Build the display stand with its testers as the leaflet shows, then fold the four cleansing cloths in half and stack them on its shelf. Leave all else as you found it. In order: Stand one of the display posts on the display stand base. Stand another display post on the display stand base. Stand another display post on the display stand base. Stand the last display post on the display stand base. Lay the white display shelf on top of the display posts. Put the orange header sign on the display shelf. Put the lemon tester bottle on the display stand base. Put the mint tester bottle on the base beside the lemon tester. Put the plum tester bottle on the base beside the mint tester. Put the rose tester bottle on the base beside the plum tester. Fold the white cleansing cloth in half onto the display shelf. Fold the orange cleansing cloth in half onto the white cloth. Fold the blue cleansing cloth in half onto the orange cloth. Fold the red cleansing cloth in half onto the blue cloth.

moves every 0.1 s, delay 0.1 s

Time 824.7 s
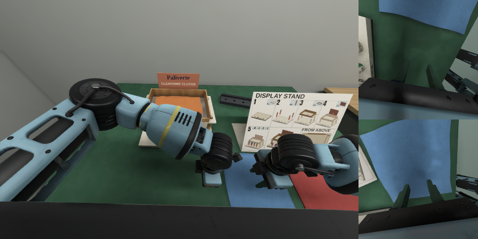C548 R574624285500600500498500400044e641556249 L526624286500600500498500400045e454546304

B501464498
B501465499
B501467499
B502470499
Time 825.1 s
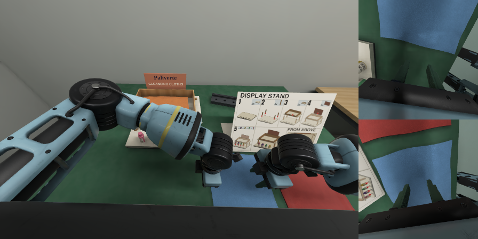C548 R574624285500600500498500400044e641556249 L526624286500600500498500400045e454546304

B501473498
B501476499
B501480499
B501485499
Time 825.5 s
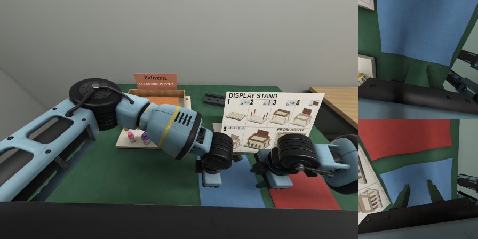C548 R574624285500600500498500400044e641556249 L526624286500600500498500400045e454546304

L499500500 B500489499
B500494500
hold
hold
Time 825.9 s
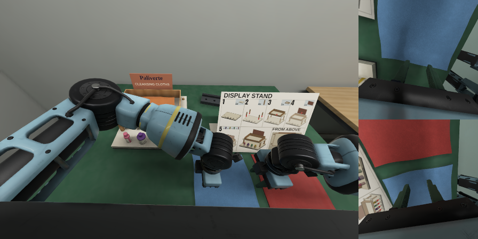C548 R574624285500600500499500400044e641556249 L526624286500600500498500400045e454546304

hold
hold
hold
R500504500 L500504500
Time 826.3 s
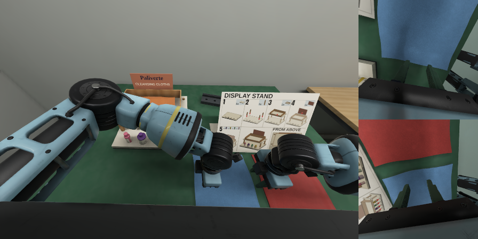C548 R574624285500600500498500400044e641556249 L526624286500600500498500400045e454546304

R499508501 L499508500
R498514501 L499514500
R498517502 L500517501500499500500
R499519501 L499519501
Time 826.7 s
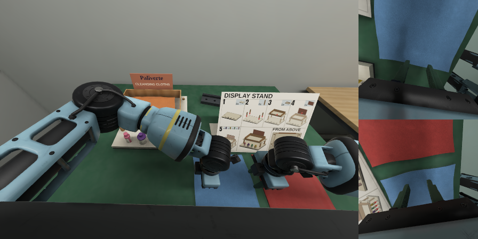C548 R574630286500600500498500400044e640558250 L526630286500600500498500400045e454550304

R499518501500499500500 L499518501
R498518501 L499519500
R498517502 L499518500
R499515501 L499515501500499500500
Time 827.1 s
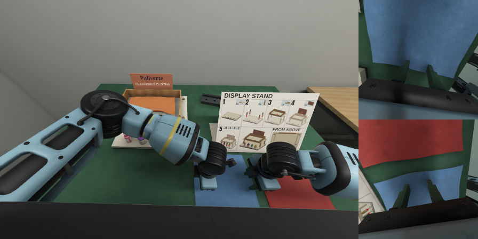C548 R573637286500600499499499400044e639562252 L525638286500600500499500400045e455555303

R499511500 L500511501
L500505500
R500501500
hold
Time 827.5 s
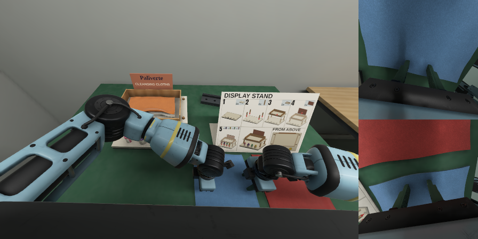C548 R573640286500600500499500400044e638563252 L525641287500600500500500400045e455557303

hold
R500501500 L500501500
R500502500 L500502500
R500503500 L500503500
L500503500
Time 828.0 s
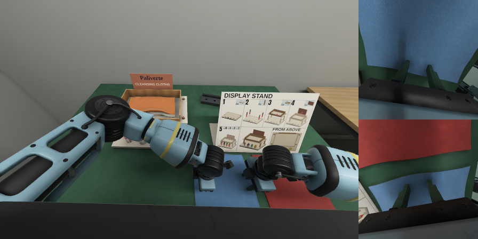C548 R573641286500600500499500400044e638563252 L525641287500600500500500400045e455557303

R500502500 L500503500
R500503500 L500504500
hold
L500503500
R500503500500500501493 L500502500500500500492
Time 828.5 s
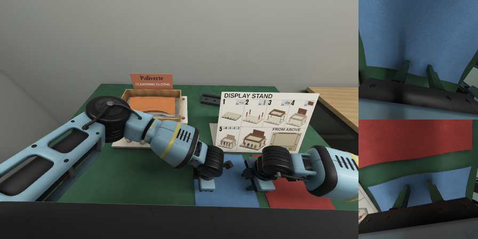C548 R573641287500600500499500400044e638564252 L525642287500600500500500400045e455558303

hold
R500502500500500500490
R500502501 L500503501
R500502501500500500503 L500503501500500500494
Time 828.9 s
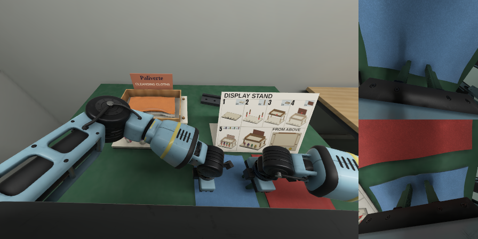C548 R573641286500600500499500400030e638563252 L525642287500600500500500400038e455558303

hold
hold
hold
R500503500500500500492 L500502501500500500492
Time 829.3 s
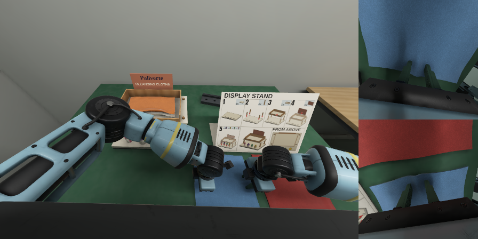C548 R573641286500600500499500400032e638563252 L525642287500600500500500400033e455558303

hold
hold
R501502501 L500503500
R501502501501500500493 L500503500500500500493
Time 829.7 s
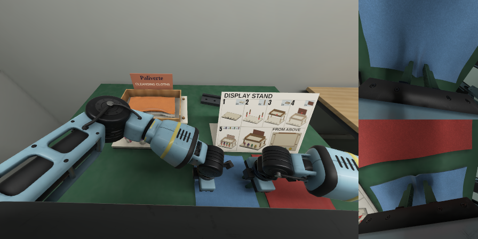C548 R573641286500600500500500400025e638564252 L525642287500600500500500400026e455558303

hold
R500503500500500500500
hold
R500502500500500500493 L499503501500500500493
hold
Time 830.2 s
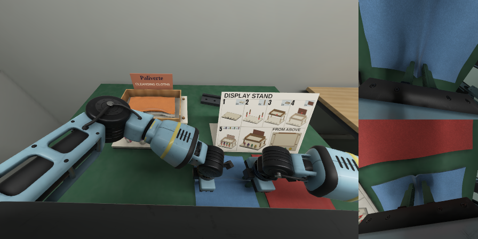C548 R573641286500600500500500400014e638564252 L526642287500600500499500400015e455558303

hold
R501503501
R501503501500500500493 L499503500500500500493
R501502501500500500493 L499503500500500500493
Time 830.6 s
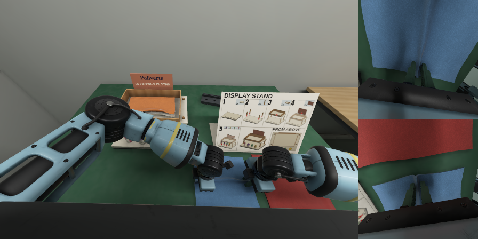C548 R573641287500600500500500400006e638564252 L526642287500600500499500400007e455558303

hold
hold
R501503500
L499503500500500501500
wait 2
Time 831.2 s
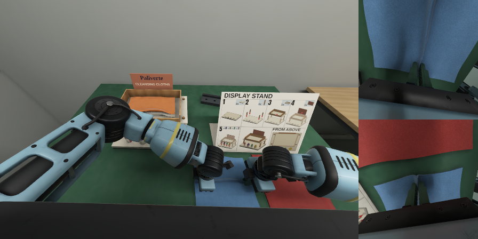C548 R573641286500600500500500400006e638563252 L525642287500600500499500400007e455558303

hold
hold
hold
hold
hold
hold
hold
hold
hold
hold
hold
hold
hold
hold
hold
hold
hold
L499504500
hold
L499503500
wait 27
R501502500
R501501500 L499501500
R501500500 L499500500
R501497500 L499498500
R500493500 L500493500
R500480500 L500480500
R500467500 L500467500
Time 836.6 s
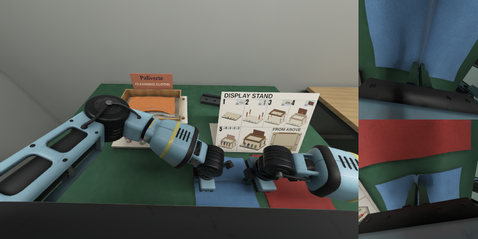C548 R573639286500600500500500400006e639562251 L525639286500600500499500400006e454555303

R500462500 L499462500
R500464500 L500464499
R500466500 L500466500e497478502
R499467500 L499467500e497478501
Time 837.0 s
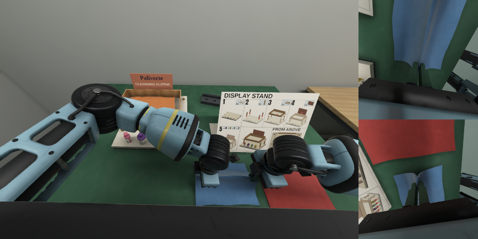C548 R573623286500600500500500400006e641556250 L525623287500600500499500400006e452546305

R497467501 L498467501e495480501
R495467502 L495467502e492480501
R491469504501500500500 L490469504501500500500
R486471507502500500500 L486470506503500500500
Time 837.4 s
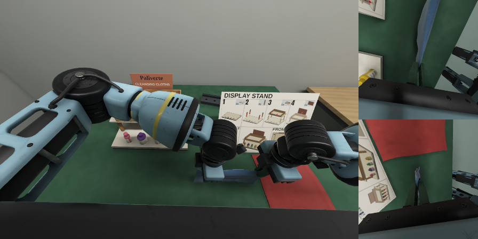C548 R571608287500600501499501400006e640552253 L524609287500600500500500400006e448537305

R481474509503500500500e488492524 L482473508504500500500
R478476511504500500500 L479476511504500501500
R477479512505500500500 L477479512505500500500
R475481513505500500500 L475481512505500500500
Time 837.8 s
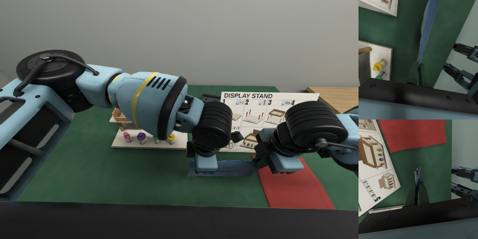C548 R563597291500600506499506400006e635550263 L516598291500600506500506400006e439530305

R474481512505500500500 L474480512505500500500
R474481512505500500500 L474481512505500500500
R475480513505500500500 L475481513505500501500
R474480513505500500500 L475480513505500501500
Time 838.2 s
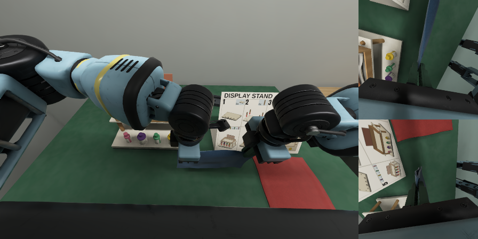C548 R552589297500599513499513401006e626547276 L504589297500599514499514401006e427524303

R475481512505501500500 L475480512505500500500
R475481513505500500500e476486522 L474481512505500500500e472487490
R474482514505500500500e476481520 L474482513505500500500e472488489
R474484514505500500500e476476517 L474484514505500500500e473491489
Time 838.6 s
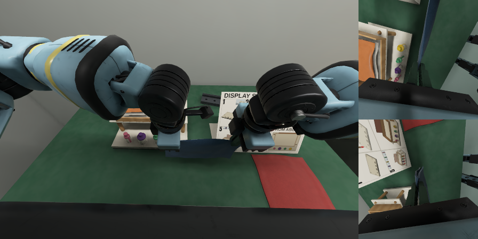C548 R541580302500598521499521402006e615541286 L493581302500598521499521402006e415519299

R474485516505500500500e475480516 L474486517504500501500
R474487518505500500500e474486515 L474487518504500501500
R473490520505500500500 L474490519504500500500
R473492521505500500500 L474492520505500500500
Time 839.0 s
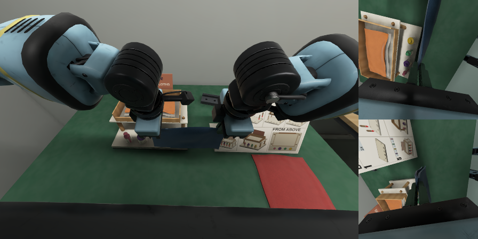C548 R530574309501596528499528404005e604534292 L482575310500596528499528404006e403517294

R474494521504500500500 L473494521504500500500
R474494522504500501500 L474493522504500500500
R474494522505500501500 L474494522504500500500
R474495522505500500500 L474495522505500500500
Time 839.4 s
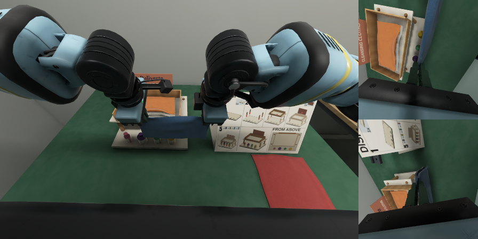C548 R518572319500594533499533406005e593532297 L471572319500594533499533406006e393520288

R473495522505500500500 L474495522505500500500
R473494522504500500500 L474494522504500500500
R474494522504500500500 L474494522504500500500e483501486
R475494523505500500500 L474495522504500500500e484502486
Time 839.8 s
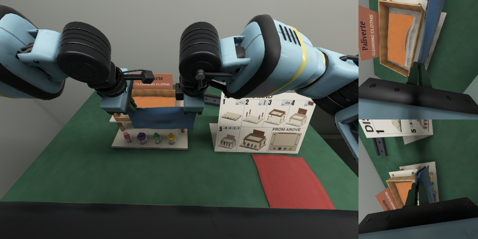C548 R507569328501592539499539408005e581530300 L459569328500592539499539408006e384522283

R475495523505500500500 L475494523505500500500
R475495525505499500500 L476495525505500500500
R479497527505499500500 L479497527504500500500
R482497529505500501500 L482497529504499500500
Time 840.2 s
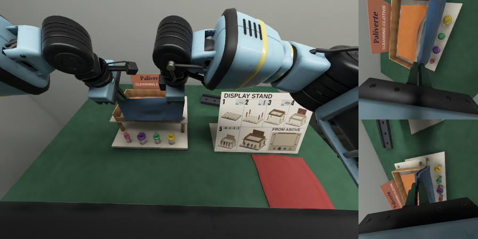C548 R496568339501589545500545411005e570529302 L449568339500589545499545411006e379524279

R486498531505500501500 L486498531505500500500
R489499532504500500500 L489499532505500500500
R492500534504500500500 L491500534505500500500
R493501535505500500500 L494500535505500500500e508500508
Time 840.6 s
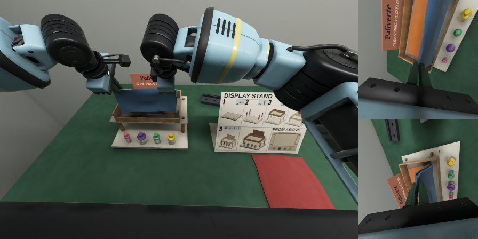C548 R490567352501587550499550413005e562529302 L443567352500586550499550414006e380526280

R495502535505500500500 L495501535504500500500
R496502535505500501500 L496501534504500500500
R497504535504500501500 L497503534504500500500
R497507534503500500500 L497505534504500500500
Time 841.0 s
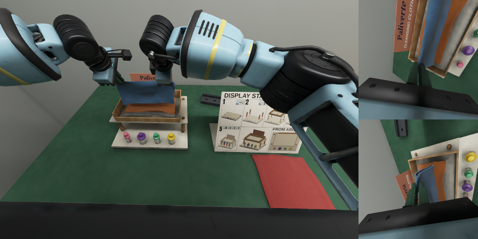C548 R488567367501583556499556417005e555531302 L440568367500583555499555417006e384527285

R498510533 L498509533
R500511531 L499510531
R501510525 L500510525e514504511
R501508518 L501507518e511501508
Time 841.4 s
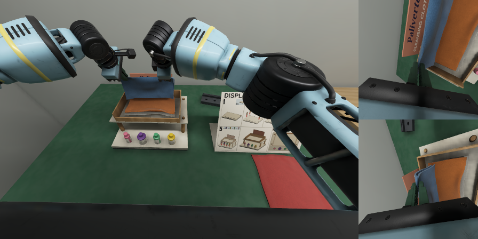C548 R487571380501582557499557418005e546534301 L440572381500582557499557418006e391530290

R500504509 L501503509
hold
R500499500
hold
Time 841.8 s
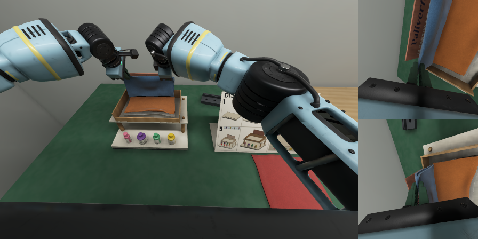C548 R487572384501582557499557418005e544534300 L440573384500582557499557418006e392530291

hold
hold
hold
hold
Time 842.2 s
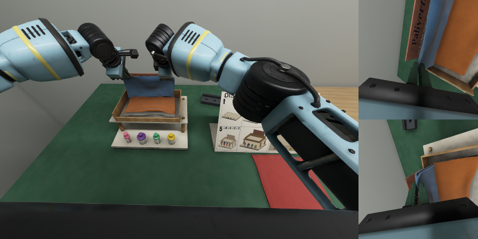C548 R487573384501582557499557418005e544535300 L440573384500582557499557418006e392530291

hold
hold
hold
hold
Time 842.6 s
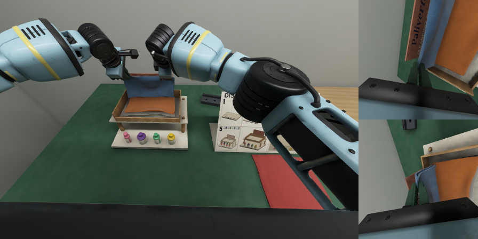C548 R487573384501582557499557418005e544535300 L440573384500582557499557418006e392530291

hold
hold
hold
hold
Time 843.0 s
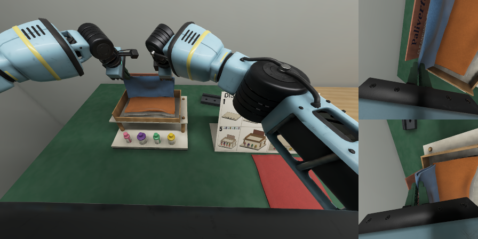C548 R487573384501582557499557418005e544535300 L440573384500582557499557418006e392530291

hold
hold
L500501500
R500503500 L500503500
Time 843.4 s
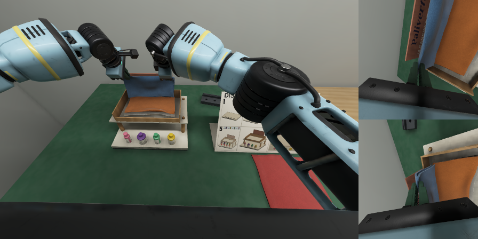C548 R487573384501582557499557418005e544535300 L440573384500582557499557418006e392530291

R500506500 L501506500
R501509500 L501510500
R501511499 L502512499500500499500
R501513497 L501512497
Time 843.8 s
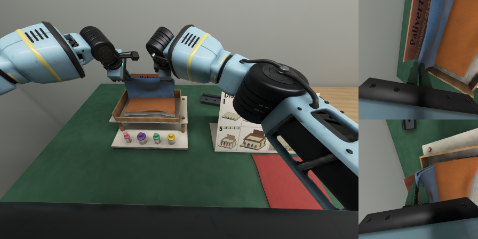C548 R488575384501582557499557418005e545536301 L440576384500582557499557418006e392531291

R501512495500499500500 L501512495
R501510493 L501511492
R500509490 L500509490
R499508488 L500507489
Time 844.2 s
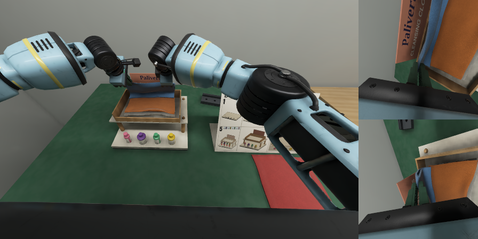C548 R488580381501582557500557418005e549538302 L441581381501582557499557418006e390533290

R500507488 L500508488
R501508489 L500508489
R500508489 L499508489
R500509489 L500509489
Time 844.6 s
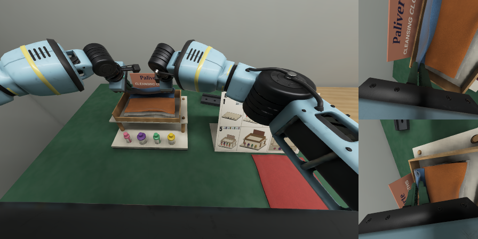C548 R488584376500582557499557418005e553540302 L441584376501582558499558418006e387535288

R500508489 L500509489
R500508490 L500509490e495500496
R500508490 L500508490
R499509489 L500508489
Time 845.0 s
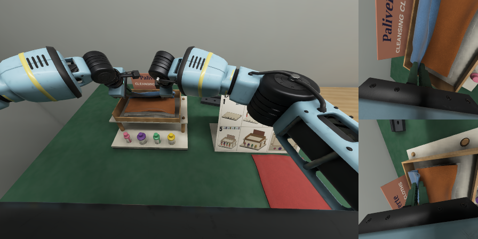C548 R488587371500582557500557418005e556541303 L441588372501582557499557418006e384535286

R500509490 L499509489
R500509490 L499509489
R500509490 L500509490
R500509490 L500509490
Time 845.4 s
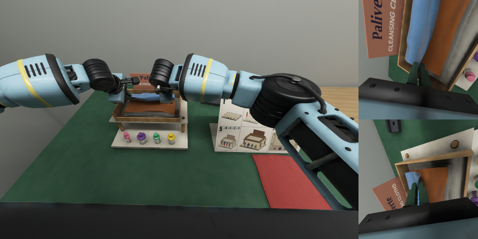C548 R488591367500582557500557418005e558543303 L440591367501582557499557418006e382537284

R500510490 L500510490
R500510490 L500510490
R500510491 L500510491
R500510491 L500509491
